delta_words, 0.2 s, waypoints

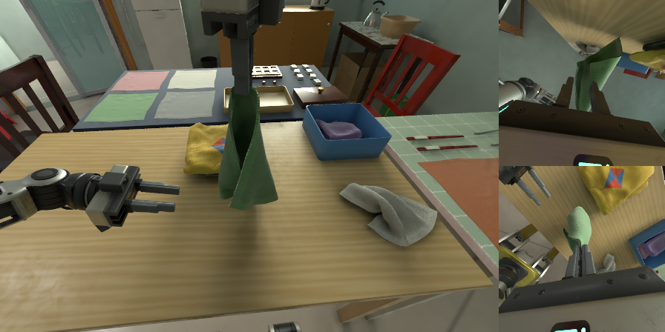R -9 125 290, 0 100 3, 30 -3 95, 3. L -156 329 231, 98 19 4, -4 3 100, 31. Base. Head -6 46. Camera 1233, 0 72 70, 100 0 0

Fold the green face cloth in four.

R right 0 tipaway 0 close 3 L right 26 down 1 near 1 tipnear 1 cw 1 tipright 3 B500500500
